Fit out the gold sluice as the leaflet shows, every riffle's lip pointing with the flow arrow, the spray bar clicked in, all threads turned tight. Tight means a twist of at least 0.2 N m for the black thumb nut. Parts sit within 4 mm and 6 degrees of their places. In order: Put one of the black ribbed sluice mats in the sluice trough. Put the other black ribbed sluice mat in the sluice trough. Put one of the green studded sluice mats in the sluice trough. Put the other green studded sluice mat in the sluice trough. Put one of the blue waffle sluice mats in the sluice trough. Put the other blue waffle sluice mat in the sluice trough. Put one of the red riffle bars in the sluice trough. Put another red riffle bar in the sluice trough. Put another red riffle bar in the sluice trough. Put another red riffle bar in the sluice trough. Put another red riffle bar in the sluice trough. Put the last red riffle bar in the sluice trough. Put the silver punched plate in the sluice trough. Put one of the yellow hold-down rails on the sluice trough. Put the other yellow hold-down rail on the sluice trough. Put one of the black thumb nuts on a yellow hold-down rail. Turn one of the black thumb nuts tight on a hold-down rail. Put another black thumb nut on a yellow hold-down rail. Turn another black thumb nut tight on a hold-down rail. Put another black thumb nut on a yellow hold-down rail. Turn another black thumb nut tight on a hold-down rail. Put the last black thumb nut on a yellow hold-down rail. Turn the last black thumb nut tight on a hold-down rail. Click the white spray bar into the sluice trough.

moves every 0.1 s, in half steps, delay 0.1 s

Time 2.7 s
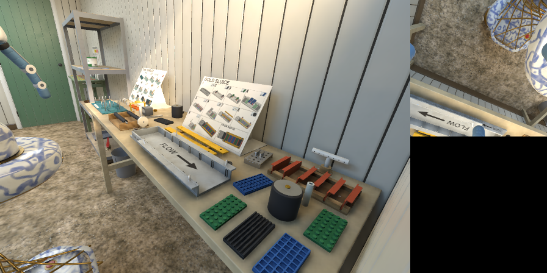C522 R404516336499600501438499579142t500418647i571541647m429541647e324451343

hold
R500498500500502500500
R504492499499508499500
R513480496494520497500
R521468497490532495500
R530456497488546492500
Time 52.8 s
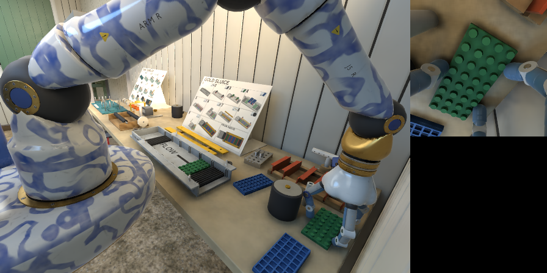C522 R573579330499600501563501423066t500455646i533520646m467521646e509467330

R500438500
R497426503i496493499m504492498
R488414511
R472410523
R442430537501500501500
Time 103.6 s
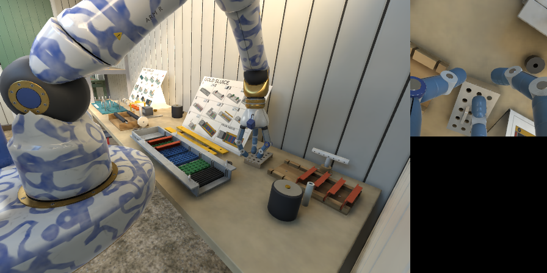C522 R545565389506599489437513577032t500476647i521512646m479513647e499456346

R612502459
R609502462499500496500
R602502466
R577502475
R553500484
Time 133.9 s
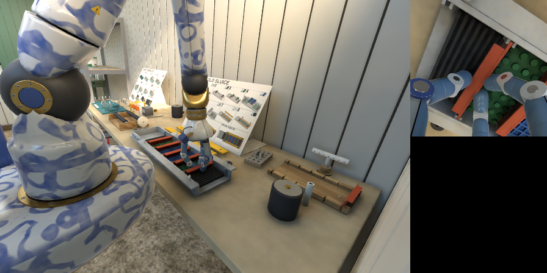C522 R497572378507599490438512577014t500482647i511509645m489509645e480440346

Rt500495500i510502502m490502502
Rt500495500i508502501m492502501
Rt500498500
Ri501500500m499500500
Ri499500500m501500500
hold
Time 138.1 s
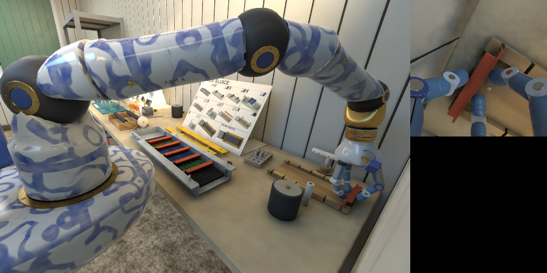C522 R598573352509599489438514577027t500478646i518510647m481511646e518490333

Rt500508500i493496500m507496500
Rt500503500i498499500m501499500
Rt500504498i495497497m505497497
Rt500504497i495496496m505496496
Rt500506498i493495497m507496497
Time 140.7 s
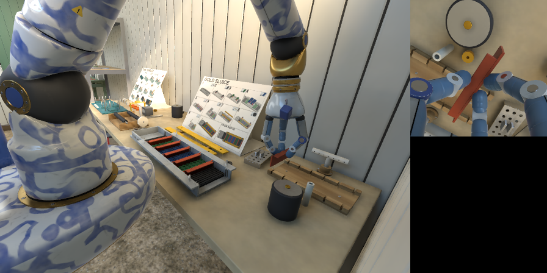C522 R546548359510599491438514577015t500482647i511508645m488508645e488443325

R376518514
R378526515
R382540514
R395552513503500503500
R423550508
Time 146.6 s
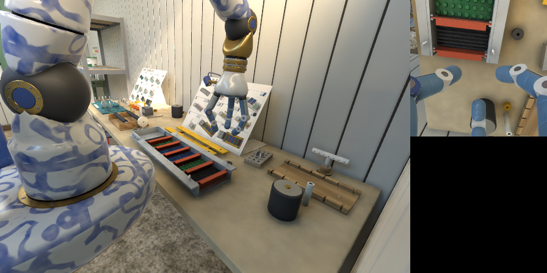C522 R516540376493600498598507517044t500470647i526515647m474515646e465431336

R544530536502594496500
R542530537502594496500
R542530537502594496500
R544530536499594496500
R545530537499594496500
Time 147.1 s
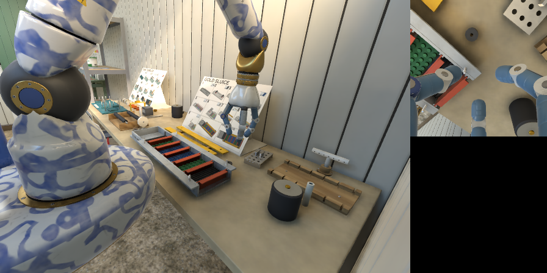C522 R527548386496600502575505434044t500470647i526515647m474515646e477438343

R545532540499594496500
R547532541499594496500e529536546
R551532543500594497500
R554534543500594497500
R555538547499594499500
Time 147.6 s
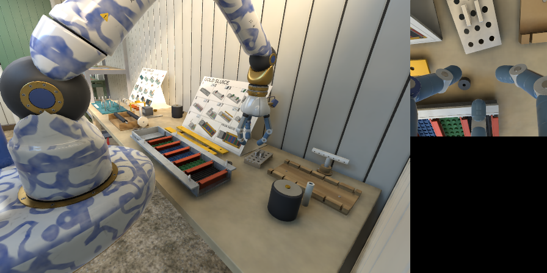C522 R541557397499600502496502400044t500470647i526515647m474515646e486447356

R556538549499588499500
R549532541499572499500
R537524531500550497500
R519514518500526497500
hold
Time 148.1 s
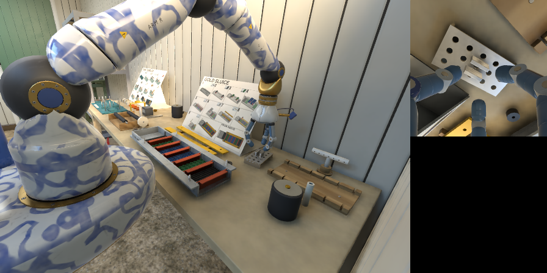C522 R553566408499600500436500423044t500470647i526515647m474515646e493463371

hold
R501498499
R501500499
R500514500500502500500
R500528500501502501500
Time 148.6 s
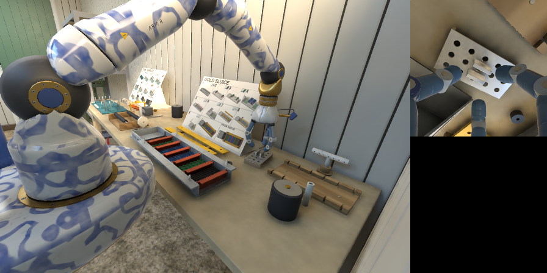C522 R553566408500600500435500424044t500470647i526515647m474515646e493464372

R500534500
R500534500
R499520501
hold
hold
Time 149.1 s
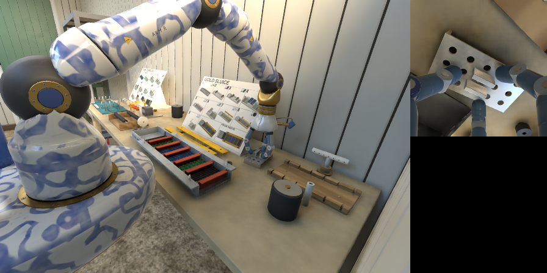C522 R553574408499600500434500425044t500470647i526515647m474515646e495467373

Rt500503500i498498500m502499500
Rt500509500i493496500m507496500
Rt500512500i490494500m510494500
Rt500511500i490494500m510494500
Rt500506500i498499500m504497500
Rt500501499i497499498m502499499
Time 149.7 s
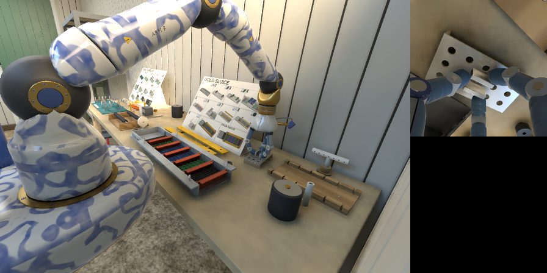C522 R553573408499600501434500425025t500481647i518510647m481511647e495467373

Rt500504497i492496496m507497496
Rt500507496i488494494m511494494
Rt500508496i488494494
hold
hold
R500470500
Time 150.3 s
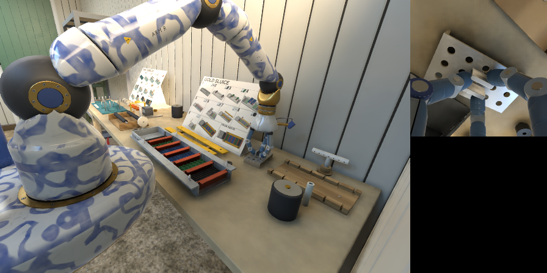C522 R553574408499600501434500425021t500484645i517509646m482509646e495467373

R495442494e487466483
R470430473
R442432453
R420448438
R408470430499498501500
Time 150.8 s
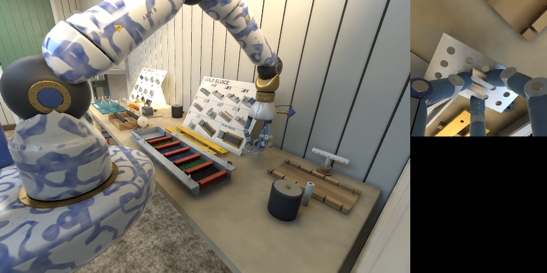C522 R547560403500600501434501425021t500484645i517509646m482509646e488455367

R396482438499486501500
R388486456499470501500
R380488488497448503500
R380490518497426503500
R385494544499414501500e459478486
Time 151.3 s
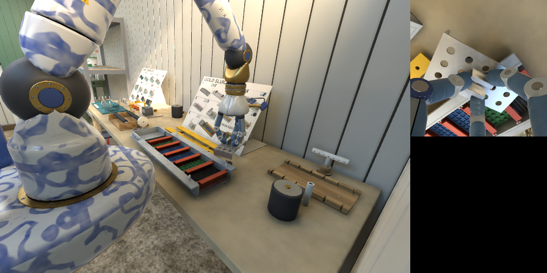C522 R519555391500600501453501412021t500484645i517509646m482509646e469437356

R389496559500406503500
R398498567500404503500
R405500574499402501500
R409500576499402501500
R412500576500402503500
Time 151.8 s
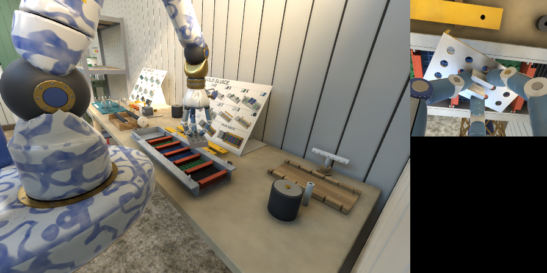C522 R490554406500600500536500407021t500484645i517509646m482509646e461434356

R415498576500402503500
R415500576501402501500
R412502576501402501500
R411502577501404501500e510526546
R409506579500406500500e509534554
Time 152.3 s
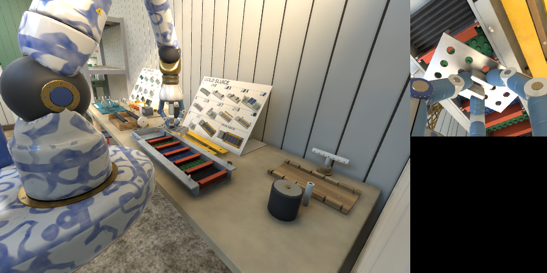C522 R467554426500600499596500474020t500485645i517509646m482509646e460438366

R411510580500410500500
R411520577501418501500
R418528570501428501500
R444534549501448501500
R472532526501470501500
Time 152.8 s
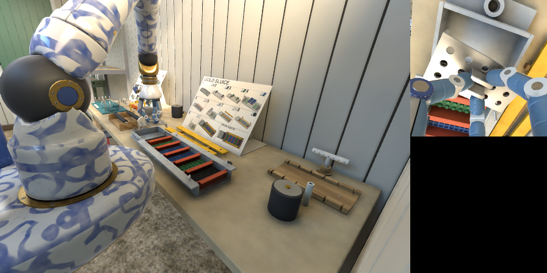C522 R443558447500600498586501552020t500485645i517509646m482508646e460450384

R491518508503488500500
hold
hold
R500500500
R500500500500500500500
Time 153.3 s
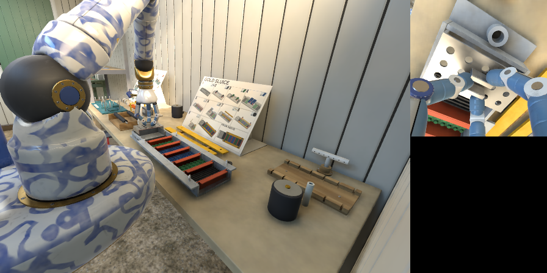C522 R440563450500600499577500563020t500485645i517509646m482508646e459454388

R500496497501498499500
R502494493503496497500
R500498494503498497500
hold
R500502500
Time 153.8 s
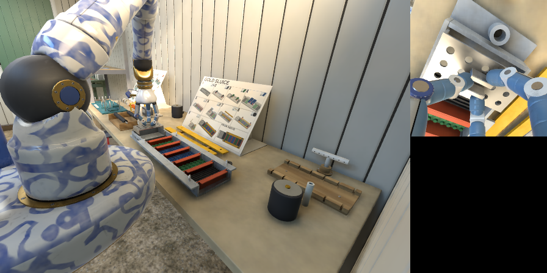C522 R440563450502600501576498565020t500485645i517509646m482508646e459453387

R501504499
R501504499
R500504500
R500506500
R500510500
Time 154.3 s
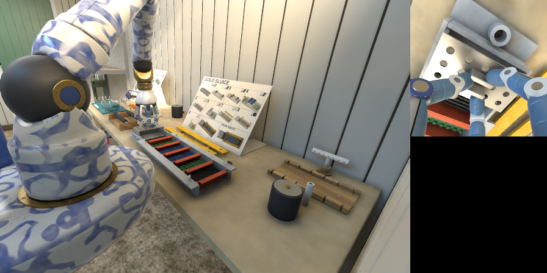C522 R440564450502600501576498564020t500485645i517509646m482508646e459453387

R500524500
R500538500
R500532497
R499516499
Rt500500499i494497497m507498497
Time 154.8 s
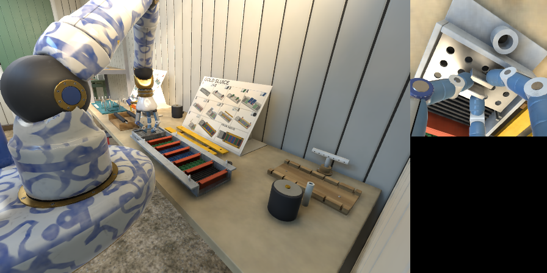C522 R440571450502600501576498564020t500485645i517509646m482508646e458456390

Rt500493501i501502499m500502499
Rt500488502i506505501m495505501
Rt500487502i507506501m494506501
Rt500488502i506505501m494506501
Rt500496500i503502500m497502500
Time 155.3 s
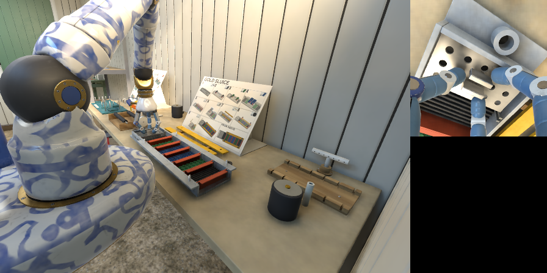C522 R439571450502600501576498564037t500473646i523513646m477513647e458456391

Rt500501500
Rt500502500i502501501
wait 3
R504474496i502501501
R506452495e509478475
R506462495
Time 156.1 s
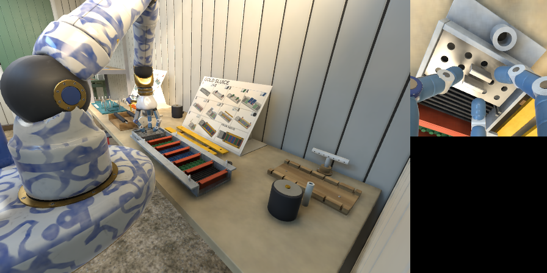C522 R440567449502600501577498564041t500472647i525515647m475514646e458455389

Ri500499499
Ri499499499
hold
hold
Rt500492503i507504503m494504503
Rt500475505i522513505m479512505
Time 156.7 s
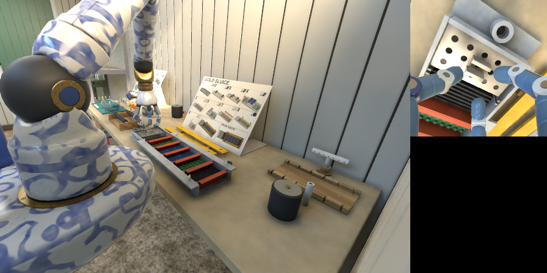C522 R441564449502600501576498564041t500472647i524514646m475514647e460453387

Rt500458502i537521502m464521502
Rt500457497i538522497m462522497
Ri526515495m473516495
Rt500487496i513508496
Rt500495498m495503498
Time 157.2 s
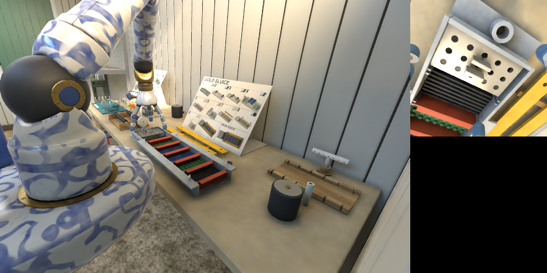C522 R441564449502600501576498564142t500421648i568539648m432540648e460453387

hold
Rt500499500
R503498497t500506500i498499500m502498500
R522490480i496497500m504497500
R544482459t500505500m504497500
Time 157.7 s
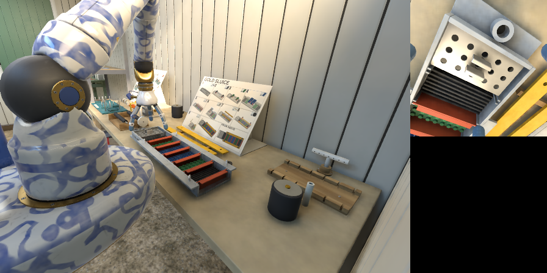C522 R441564448502600501576498565142t500421647i569540647m431540647e460453387

R566476439499502501500t500502501i496498501m504498501
R582474427499504501500t500501500i499500500m501500500
R588480421t500502501i496498501m504498501
R588486418499502501500t500500499i500500499m500500499
R589492417499504501500
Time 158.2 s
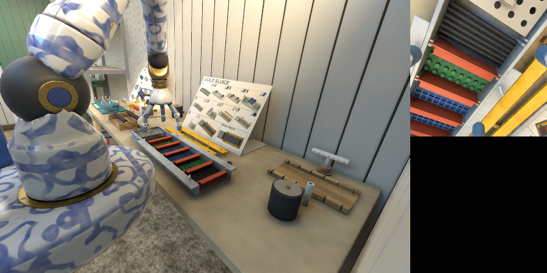C522 R461558430501600501578498563132t500425647i564537647m436537647e466443371

R591498419497504500500e526482440
R588500418497504500500t500499500
R584500422
R569500436499502501500
R550500454
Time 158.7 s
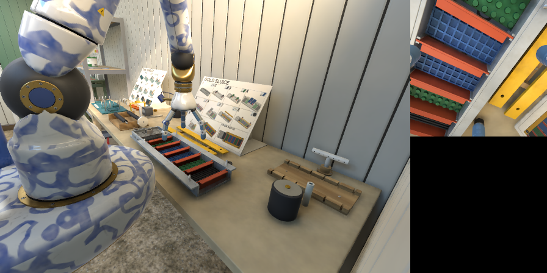C522 R484558409500600501579500561135t500424646i565538646m435538646e472438354

R525500477
hold
hold
R500498500
hold
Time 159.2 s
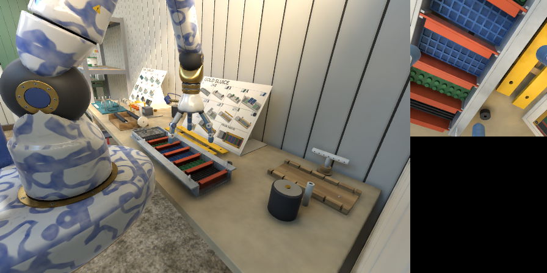C522 R489558404500600500580500560135t500424646i565538646m435538646e473437350

R500500500 B500502500
B501507500
B501513500
B501518500
B501523500
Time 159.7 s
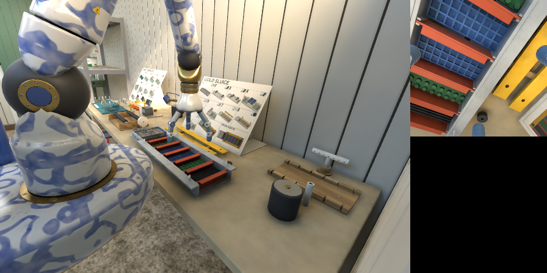C522 R487558408500600500580500560135t500424646i565538646m435538646e471437353

B502528500
B502533500
B502537500
B502541500
B503545501
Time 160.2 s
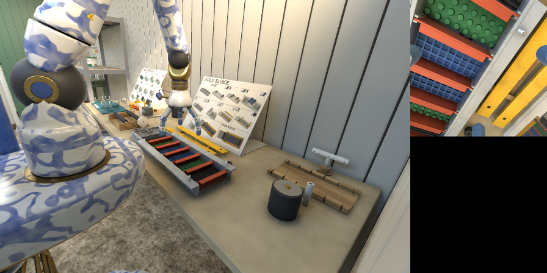C522 R476558422500600500580500560135t500424646i565538646m435538646e462437366

B503548501
B503550500
B503552500
B503554500
B503556500
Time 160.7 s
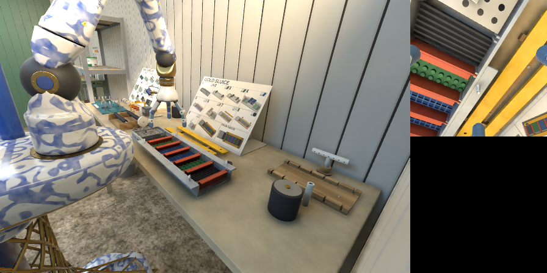C522 R461558444500600500580500561135t500424646i565538646m435538646e447437387

B504556500
B504556501
B503555501
B503554500
B503553500
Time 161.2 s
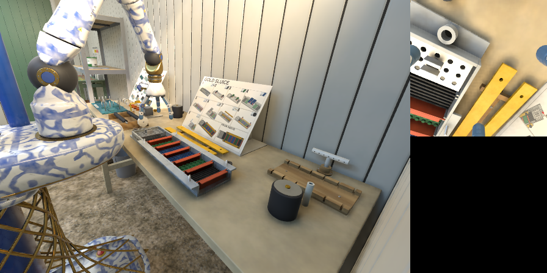C522 R443558469500600500579500561135t500424646i565538646m435538646e429437412

B503550500
B503547500
B503544500
B502541500
B502537501
